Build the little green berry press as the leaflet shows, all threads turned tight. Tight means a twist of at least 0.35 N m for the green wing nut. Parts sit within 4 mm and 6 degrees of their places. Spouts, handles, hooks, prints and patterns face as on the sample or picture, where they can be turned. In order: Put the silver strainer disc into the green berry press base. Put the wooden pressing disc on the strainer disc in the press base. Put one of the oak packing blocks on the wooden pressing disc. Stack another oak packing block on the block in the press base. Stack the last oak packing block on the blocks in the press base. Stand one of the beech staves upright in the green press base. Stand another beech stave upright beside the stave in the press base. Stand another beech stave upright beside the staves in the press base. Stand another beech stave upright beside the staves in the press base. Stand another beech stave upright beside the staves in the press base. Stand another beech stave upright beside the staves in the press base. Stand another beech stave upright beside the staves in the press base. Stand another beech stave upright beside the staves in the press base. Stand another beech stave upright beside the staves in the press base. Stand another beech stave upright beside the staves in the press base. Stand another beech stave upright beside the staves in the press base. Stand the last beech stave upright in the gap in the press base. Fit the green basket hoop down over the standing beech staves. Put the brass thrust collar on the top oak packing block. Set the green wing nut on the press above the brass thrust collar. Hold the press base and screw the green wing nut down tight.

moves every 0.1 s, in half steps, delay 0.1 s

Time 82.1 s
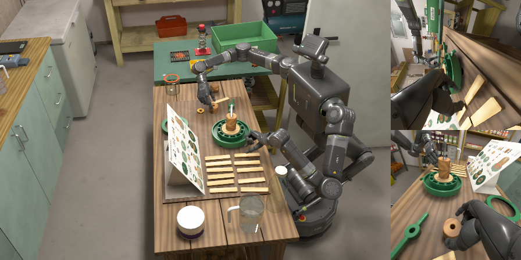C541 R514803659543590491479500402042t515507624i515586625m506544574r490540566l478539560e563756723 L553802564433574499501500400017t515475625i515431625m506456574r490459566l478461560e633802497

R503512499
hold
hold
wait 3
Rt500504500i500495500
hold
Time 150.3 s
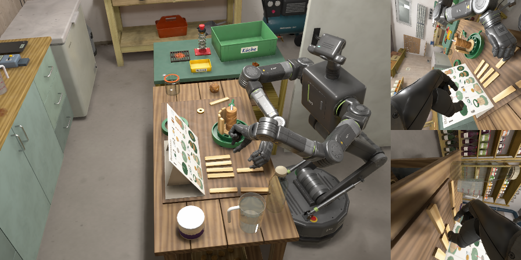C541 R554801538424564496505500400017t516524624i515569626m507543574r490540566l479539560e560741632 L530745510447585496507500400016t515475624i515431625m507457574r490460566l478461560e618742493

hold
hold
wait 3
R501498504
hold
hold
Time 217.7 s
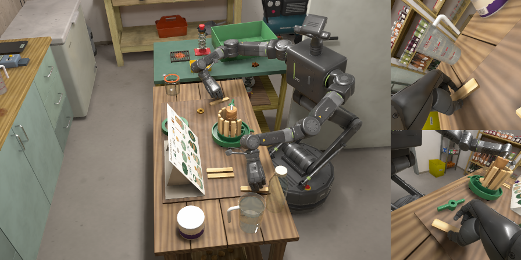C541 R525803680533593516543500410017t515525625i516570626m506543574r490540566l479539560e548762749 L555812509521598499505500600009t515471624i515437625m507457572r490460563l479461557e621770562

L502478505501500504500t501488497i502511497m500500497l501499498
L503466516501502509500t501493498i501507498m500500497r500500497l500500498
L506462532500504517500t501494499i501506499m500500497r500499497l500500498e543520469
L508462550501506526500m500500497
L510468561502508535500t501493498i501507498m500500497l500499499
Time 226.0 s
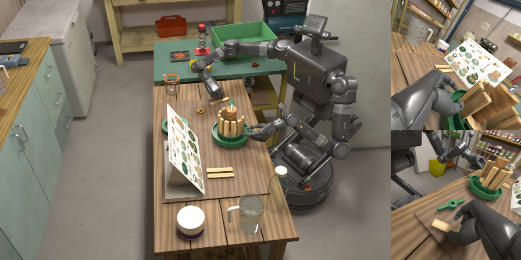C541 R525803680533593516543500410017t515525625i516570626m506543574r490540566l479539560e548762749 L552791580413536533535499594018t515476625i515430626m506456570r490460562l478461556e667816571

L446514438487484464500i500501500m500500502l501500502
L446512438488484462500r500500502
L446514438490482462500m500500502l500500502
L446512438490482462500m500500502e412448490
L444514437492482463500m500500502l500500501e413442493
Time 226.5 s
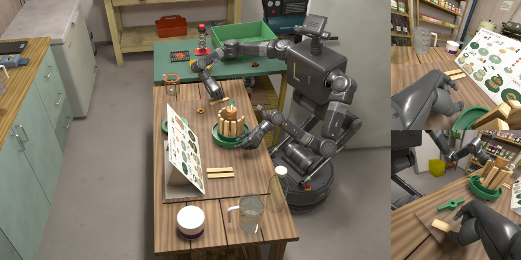C541 R525803680533593516543500410017t515525625i516570626m506543574r490540566l479539560e548762749 L539796566424562518522499597017t515476625i515430626m506457572r490460566l479461559e650808568

L444512436493482461500
L444514437494482462500
L442514437494482462500
L443514439496484463500
L447514441498484465500
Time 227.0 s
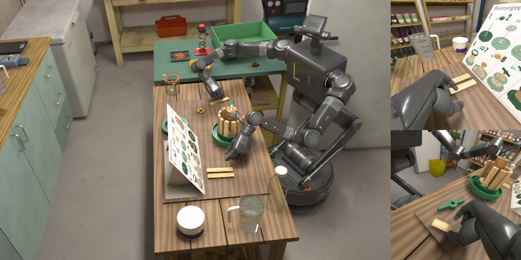C541 R525803680533593516543500410017t515525625i516570626m506543574r490540566l479539560e548762749 L525801549447584504507500600017t515476625i515430626m506457574r490460566l479461559e628793569

L456512450498486470500
L470508464499490478500
L484502479500494489500
hold
hold
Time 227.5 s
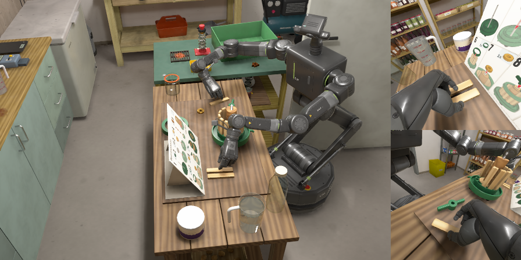C541 R525803680533593516543500410017t515525625i516570626m506543574r490540566l479539560e548762749 L517804540464593500499499600017t515476625i515430626m506457574r490460566l479461559e612775576

hold
hold
hold
L503504499
L503512499
L504522501
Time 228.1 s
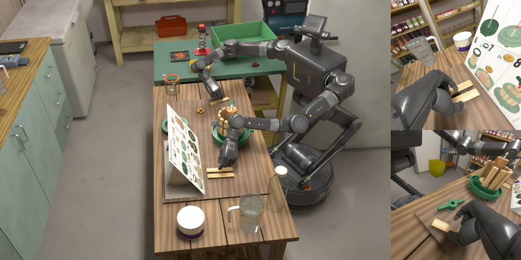C541 R525803680533593516543500410017t515525625i516570626m506543574r490540566l479539560e548762749 L517804540464593500499500600017t515476625i515430626m506457574r490460566l479461559e612775576

L503528503
L501530503
L501526503
L502520505
L502512505
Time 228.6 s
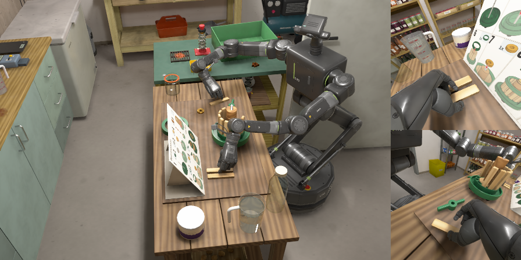C541 R525803680533593516543500410017t515525625i516570626m506543574r490540566l479539560e548762749 L516811540464593500499500600017t515476625i515431626m506457574r490460566l479461559e612778577

L503504503
L503502503
hold
Lt500501500
hold
Lt500502500
hold
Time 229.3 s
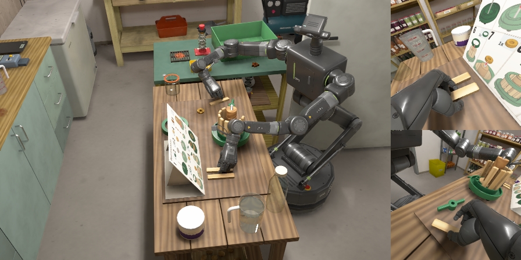C541 R525803680533593516543500410017t515525625i516570626m506543574r490540566l479539560e548762749 L517812541464593500499500600016t515474624i515431626m506457574r490460566l479461559e612779578

hold
Lt500502500i499501499e498490495
Lt500503500e501482485
Le500476481
Le500474481
Lt500502500e500472481
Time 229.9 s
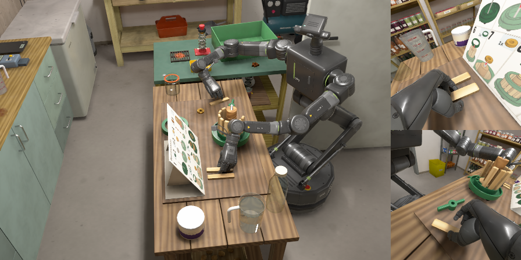C541 R525803680533593516543500410017t515525625i516570626m506543574r490540566l479539560e548762749 L516813541464593500499500600015t515474624i515432625m506457574r490460566l479461559e613776575

Lt500495499i501505499m500500499r500500499l500500499e500472483
Lt501490498i502510498m500500497r500500497l500500497e499472485
Lt501487497i502512497l501500497e496470486
Lt501491498i501507498m500500497r500500497
Lt500494499i500504499m500500497r500500497l501499498
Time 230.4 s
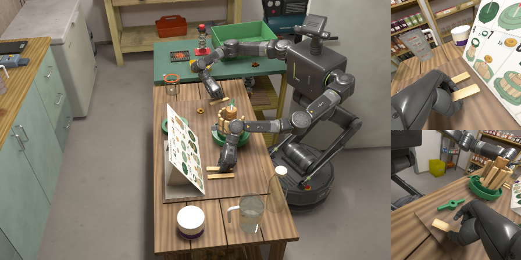C541 R525803681533593515543500410017t515525625i516570626m506543574r490540566l479539560e548762749 L516813542464593500499500600009t516471623i516437624m506457571r491460563l479461557e613769571

Lt500498500i500501500m500500497l500500498
Lt500499500i500500501m500500497r500500497l500500498
Lt499500500i500499500r499499498l500499498
Lt499502501i499498501l500499500
Lt499500500i499500500m500500502r499499502l500500502
Lt500495499i501505499
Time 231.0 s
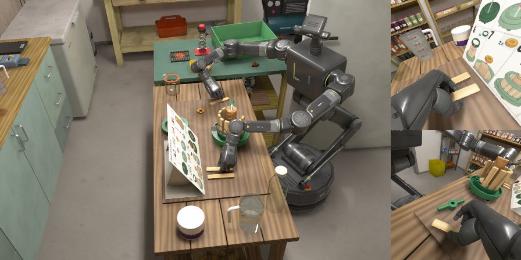C541 R525803680533593516543500410017t515525625i516570626m506543574r490540566l479539560e548762749 L516813541464593500498500600011t516471624i516434625m506457567r490459559l479459554e613768570

Lt500490498i501511497m500499500r500499500l501500500
Lt501489497m500500497r500499497l500499498
L503496499t500488497i501511497
L503490499t500487497i502511497m500500497r500499497l500499498
L504478501498502499500t500489498i502510498l500499498
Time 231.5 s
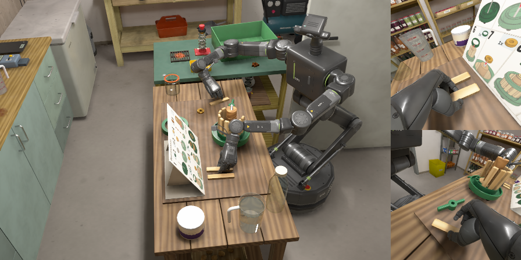C541 R525803680533593516543500410017t515525625i516570626m506543574r490540566l479539560e548762749 L516812541464593500498500600009t515470624i515436625m506456565r490458558l478459553e613768570

L503460510499506497500t500494499i501506499m500499498r500499498
L501446522499514496500t500497499i500504499
L500438536500524494500m500499500l501501500
L500436547499532491500m500500501r500500501e505470487
L500434553498536489500t501494499i501506499
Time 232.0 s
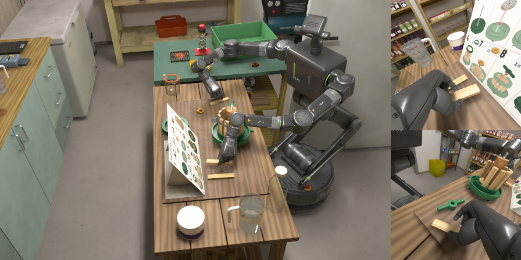C541 R525803680533593515543500410017t515525625i516570626m506543574r490540566l479539560e548762749 L516802547468595503510500599010t515471624i515436625m507455564r490457557l478458552e614765568

L502436554496538486500
L504438554497538484500
L505438553495538483500
L505438553493538483500
L507440551491536484500
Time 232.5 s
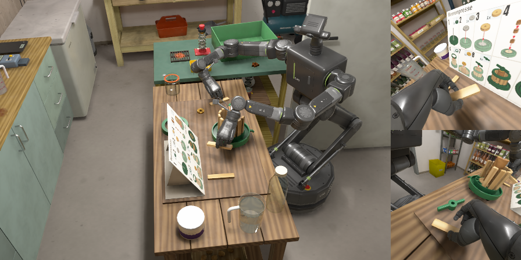C541 R525803680533593516543500410017t515525625i516570626m506543574r490540566l479539560e548762749 L517787560482598508541500591010t515470624i516436625m507456564r490458558l479459552e614757567

L509440552491536484500
L509442552489536483500
L510442550487534483500
L512444549485534482500e487454519
L513446547485532484500
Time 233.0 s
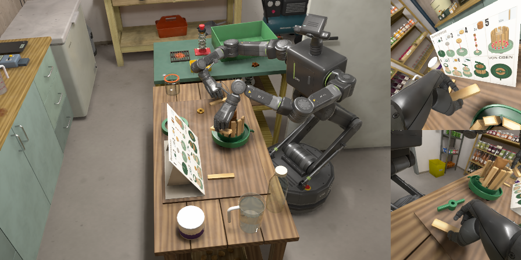C541 R525803680533593516543500410017t515525625i516570626m506543574r490540566l479539560e548762749 L519773573498600501567501574010t515470624i516436625m507456564r490458558l479459552e611748570

L514446545483532483500
L516446546482532485500
L518446545480532484500
L519448543478532486500
L519450543478532486500
